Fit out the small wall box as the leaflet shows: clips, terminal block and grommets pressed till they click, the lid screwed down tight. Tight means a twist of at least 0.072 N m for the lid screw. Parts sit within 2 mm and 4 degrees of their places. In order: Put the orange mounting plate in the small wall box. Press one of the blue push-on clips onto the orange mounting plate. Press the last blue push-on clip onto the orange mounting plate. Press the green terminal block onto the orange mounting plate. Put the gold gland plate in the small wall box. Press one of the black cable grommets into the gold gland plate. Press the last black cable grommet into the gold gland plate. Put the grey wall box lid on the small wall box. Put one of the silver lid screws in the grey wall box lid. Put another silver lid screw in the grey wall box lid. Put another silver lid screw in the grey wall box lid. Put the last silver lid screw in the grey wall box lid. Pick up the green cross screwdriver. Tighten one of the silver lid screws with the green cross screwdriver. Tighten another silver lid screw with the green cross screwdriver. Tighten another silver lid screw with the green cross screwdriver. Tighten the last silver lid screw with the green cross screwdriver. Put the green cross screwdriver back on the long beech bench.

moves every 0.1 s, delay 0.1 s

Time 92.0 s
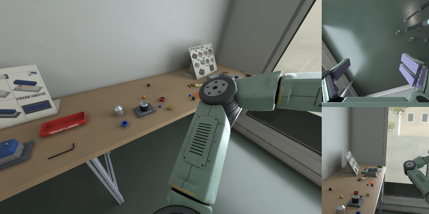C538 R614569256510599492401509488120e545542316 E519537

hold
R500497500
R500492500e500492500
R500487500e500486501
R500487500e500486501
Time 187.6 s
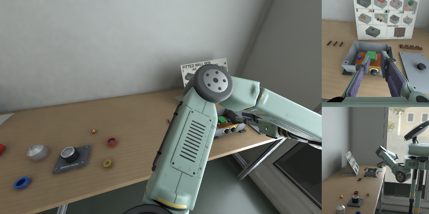C538 R600589345473548583594495534028e532532313 E484537

B500456500
B500455500
B500455500
B500456499
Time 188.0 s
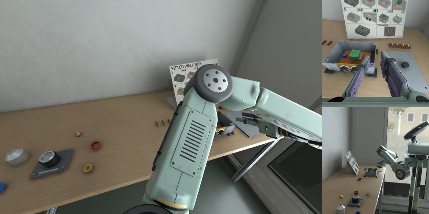C538 R600589345473548583594495534028e532532313 E484537

B500455499
B501456499
B501457500
B500459500
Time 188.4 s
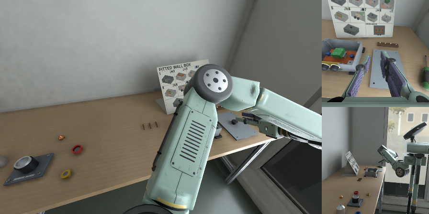C537 R600589345473548583594495534028e532532313 E484537

B500461500
B500462500
B500464500
B500466499
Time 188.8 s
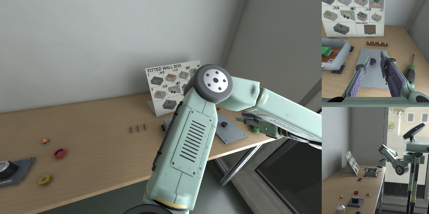C538 R600589345473548583594495534028e532532313 E484537

B500470499
B500473500
B500476500
B500480500
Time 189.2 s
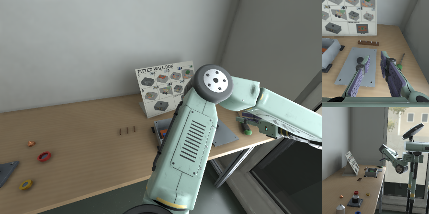C538 R600589345473548583594495534028e532532313 E484537

B500483500
B500487500
B500491500
B500494500
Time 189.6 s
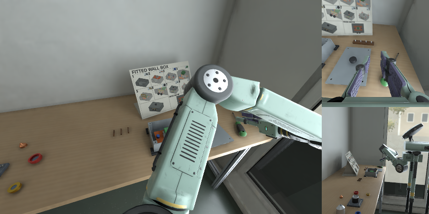C538 R600589345473548583594495534028e532532313 E484537

hold
hold
hold
R491502502495499498527
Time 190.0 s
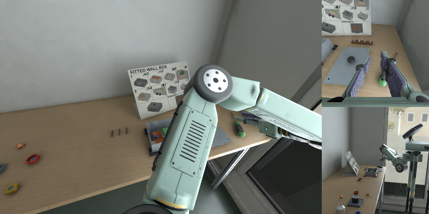C538 R600589345473548583594495534028e532532313 E484537

R481505504490498496500e474505514
R472507507486497494500e462511521
R469509509484496493500e458511519
R469508509483495493500
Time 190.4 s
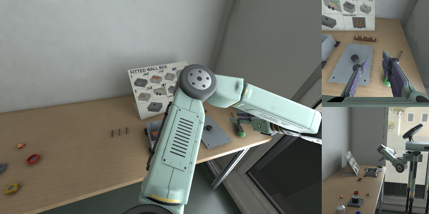C538 R593590347474560576593494537042e522534318 E484537

R469508508483495494500
R468508507483495494500
R469509507483495494500
R472510507484495494500
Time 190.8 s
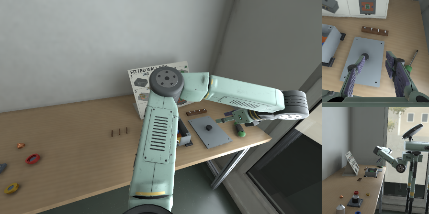C538 R579594350476579557590495544055e504537323 E484537

R477512506485495495500
R486514503488496497500
R495515501493498498500
R500510500497499500500
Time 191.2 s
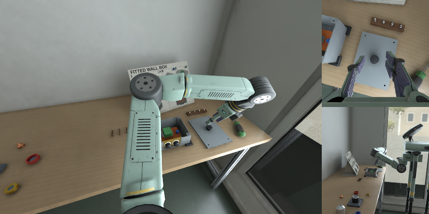C538 R569599352480591536586499551055e492543325 E484537

hold
hold
hold
R500500500
hold
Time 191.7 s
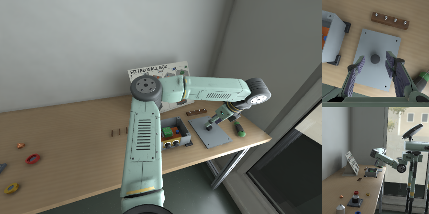C538 R569601352479592534586500552055e492545326 E484537

hold
R500510500500500499500
R499520500
R499523500
R500518500
R501510500
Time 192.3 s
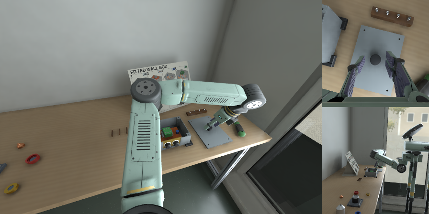C538 R569608352480592534586500552055e491547327 E484537

hold
hold
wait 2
R500500500500500500460
R500500500500500500460
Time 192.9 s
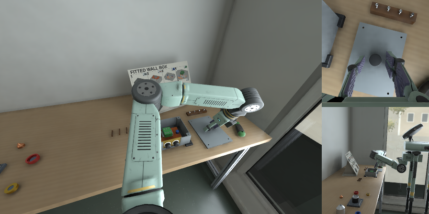C538 R569611352480592534586500552055e491549328 E484537

R500500500500500500460
R500500500500500500460
R500500500500500500460
hold
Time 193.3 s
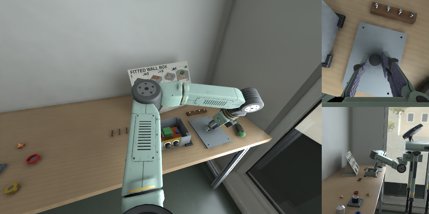C538 R569611352480592534586500552031e491549328 E484537

hold
hold
hold
hold
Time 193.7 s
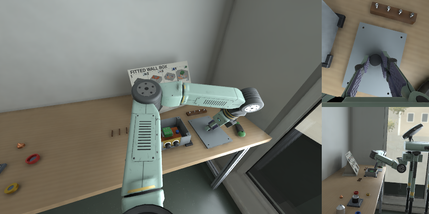C538 R569611352480592534586500552031e491549327 E484537

R500494500500503499500
R500484500499507498500
R500472500499512498500
R500463499499515497500
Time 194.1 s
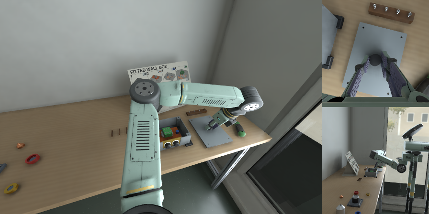C538 R569608352483593534588499547031e489548327 E484537

R499463498499517496500
R495467499500517496500
R488474498501517497500
R482479497502518497500e465506493
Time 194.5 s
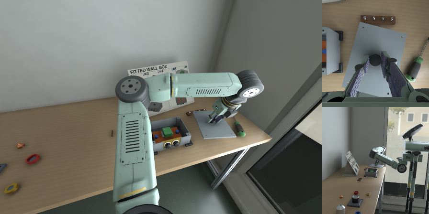C538 R568594352497594535597494524031e480544324 E484537

R476484496502518497500e460511492
R471490495502517498500e457513489
R467493494502517499500e457512485
R465493494502517502500
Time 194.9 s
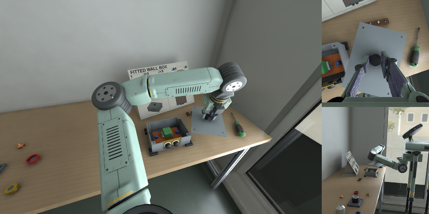C538 R558588350511592537599490496031e463548320 E484537

R464492494503516505500
R465493494504516506500
R465494494503516508500
R464493494502516509500
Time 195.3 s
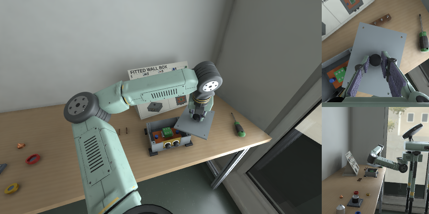C538 R543586348516591537595496471031e447553312 E484537

R465493494502516508500
R465493494501516506500
R463493494500517504500
R464493494498517501500
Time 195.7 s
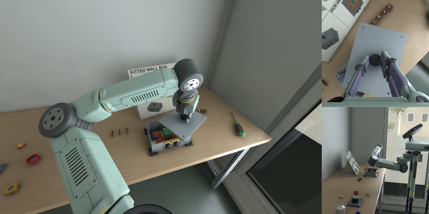C538 R528584345514592536585507448031e436556304 E484537

R468495494497517499500
R471498495497518498500e480532483
R477504496498517497500
R485513497498516496500
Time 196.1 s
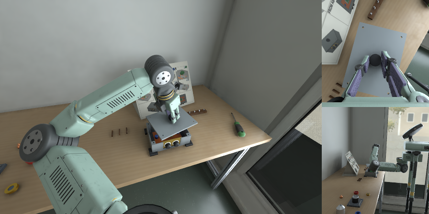C538 R514583343524593528568505426031e425568295 E484537

R493517498499514497500
R498516499499509498500
R500512499499505499500
R500506499
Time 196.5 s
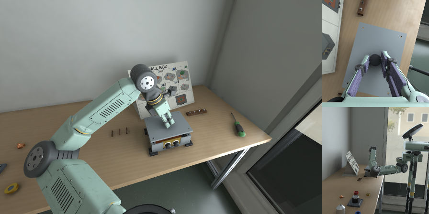C538 R510590342533592520551500414031e422580291 E484537

R499501499
R499499500
R500499500
hold
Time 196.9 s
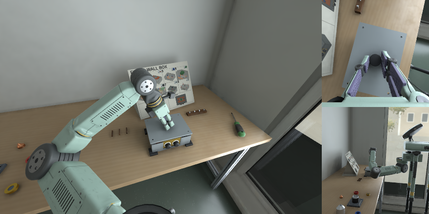C538 R510592342534592519550500413031e422582291 E484537

hold
hold
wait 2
R500503499500500499500
R501509499500501498500
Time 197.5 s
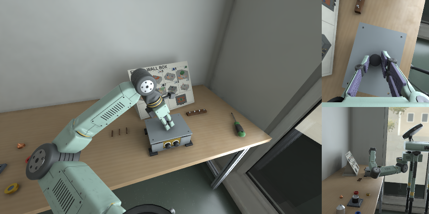C538 R510593342534592519550499413031e422582291 E484537

R500511500
R500508500
R500503499
hold
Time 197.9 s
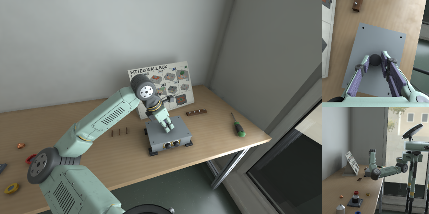C537 R510597342536592519549498413031e422586290 E484537

R500500499
R500499499
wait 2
R500501500500500501515
R500501500500500501513
hold
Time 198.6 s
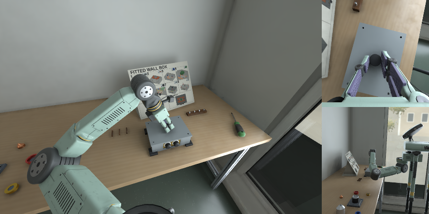C538 R510597342535592519549499413031e422586290 E484537

hold
hold
hold
R500491500501499501500
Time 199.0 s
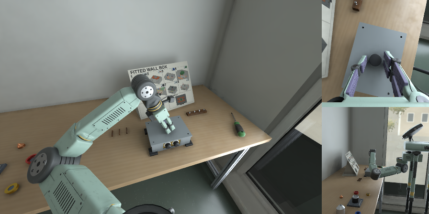C538 R510597342535592519549499413044e422586290 E484537

R500477500501498502500
R506472507502496505500
R517479521504494510500
R526492532504493511500
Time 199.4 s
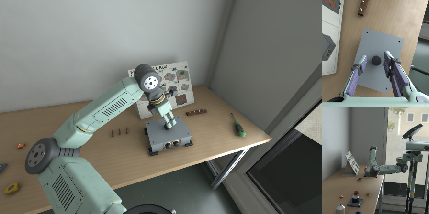C537 R512588345528593523553504415044e423578293 E484537

R531502537503493509500
R533508539502493506500e537483535
R534510539501494503500
R535511540499494501500
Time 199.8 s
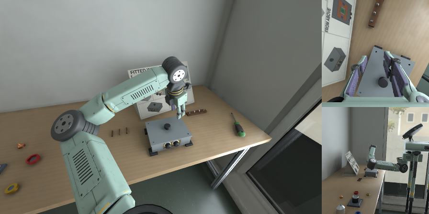C537 R525589360514595527560513421044e437564308 E484537

R534510539497494501500
R533511538494495502500
R534512539491495503500
R530516534488494504500
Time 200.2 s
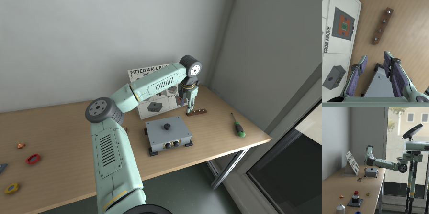C537 R540593377509597520566509426044e456561320 E484537

R522523525487494506500
R513526515489496505500
R506526506492497503500
R501520501496498502500
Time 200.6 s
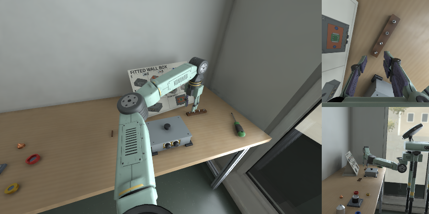C538 R548602386502600503571501430044e478562329 E484537

hold
R499502500500500500500
hold
hold
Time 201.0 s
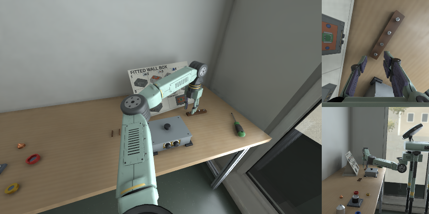C537 R548606386500600500572500430044e480564330 E484537

hold
R501506500500500500477
R501512500
R500514500
R499512500
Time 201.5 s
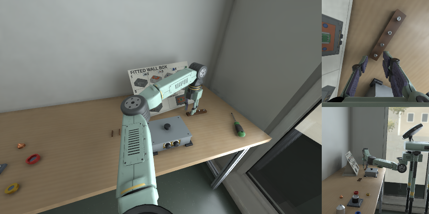C538 R548609386500600500572500430037e480565330 E484537

hold
R500502500
hold
hold
hold
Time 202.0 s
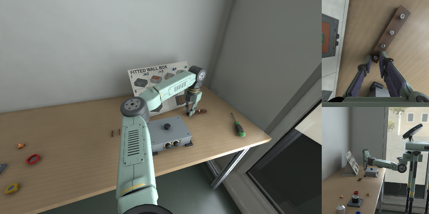C538 R548612386500600500572500430021e479567330 E484537

R500500500500500500479
hold
hold
hold
hold
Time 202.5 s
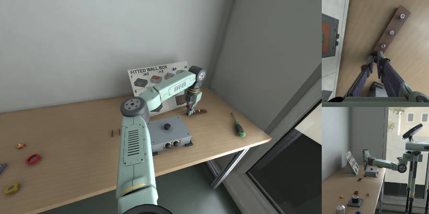C538 R548612386500600500572500430009e479567330 E484537

hold
hold
hold
R497493500501500500500
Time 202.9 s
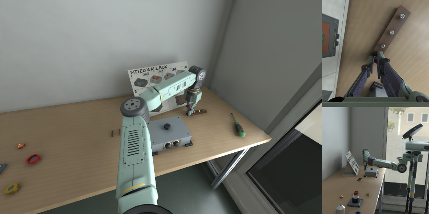C538 R548612386500600500572500430008e479567330 E484537

R492480500505500500500e489493496
R477474499509500499500
R460479497512500498500
R448485494513500498500
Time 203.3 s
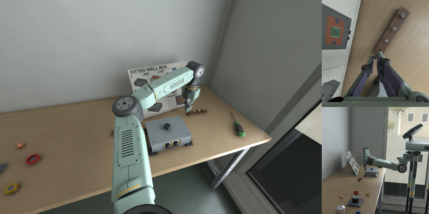C537 R541604386501599510572506431008e473564328 E484537

R446488490510500498500
R447487485507500500500
R450488480504500501500e457501471
R451488475501500502500
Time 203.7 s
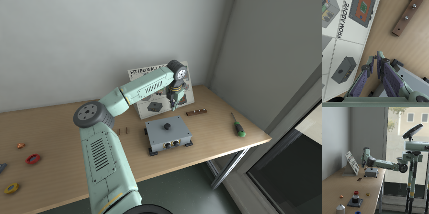C538 R519598381503597525572515432008e449563316 E484537

R452488470497500502500
R456488467494500502500e471481466
R460489463491500502500e475477465
R463490459488500502500e479474464
